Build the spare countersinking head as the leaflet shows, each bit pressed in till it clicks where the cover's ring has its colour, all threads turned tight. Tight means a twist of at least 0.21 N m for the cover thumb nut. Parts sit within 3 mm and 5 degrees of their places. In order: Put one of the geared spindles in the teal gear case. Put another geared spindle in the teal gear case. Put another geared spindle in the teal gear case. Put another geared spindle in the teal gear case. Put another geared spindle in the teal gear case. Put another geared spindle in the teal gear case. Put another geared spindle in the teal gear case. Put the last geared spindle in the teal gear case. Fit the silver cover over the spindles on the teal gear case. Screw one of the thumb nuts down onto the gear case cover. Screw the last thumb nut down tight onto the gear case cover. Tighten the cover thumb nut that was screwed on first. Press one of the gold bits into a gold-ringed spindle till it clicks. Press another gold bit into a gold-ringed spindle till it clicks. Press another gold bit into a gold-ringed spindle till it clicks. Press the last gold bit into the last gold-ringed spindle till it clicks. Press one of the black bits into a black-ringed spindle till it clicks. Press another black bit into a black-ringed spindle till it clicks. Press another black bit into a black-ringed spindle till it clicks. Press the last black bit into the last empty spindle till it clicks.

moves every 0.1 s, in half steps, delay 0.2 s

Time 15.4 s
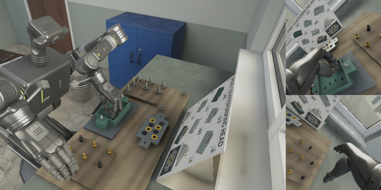C537 R449618329500600500591500458096t515488623i521606624m504606625r487607622l472604602e359609327 L474639402502600500409502542004t516464624i524447625m506444625r490459562l479460556e470588490

hold
Lt499498500i500501500m500501500
Lt499500500i500500501m500501500
Lt500501500i500499500m500499500
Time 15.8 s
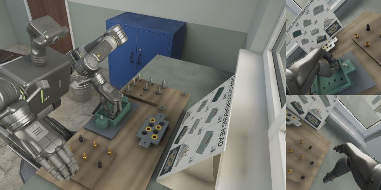C537 R448618329500600500591500458096t515488623i521606624m504606625r487607622l472604602e359609327 L474639402503600500409502542004t516464624i524447625m506444625r490459562l479460556e470588490

Lt500502500i500498500m500498500
Lt500502499i500497499m500497499
Lt500503500i500497500m500497500
Lt500505500i500492500m500494500r500500502l500500501
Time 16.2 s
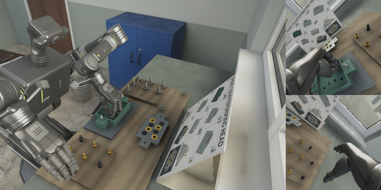C537 R448618329500600500591500458096t515488623i521606624m504606625r487607622l472604602e359609327 L474639402503600500409502542007t515466625i524445626m506442625r490459562l479460556e470588490

Lt500504500l500500502
Lt500502500i499494500m500497500
Lr500500502l500500502
L500496503
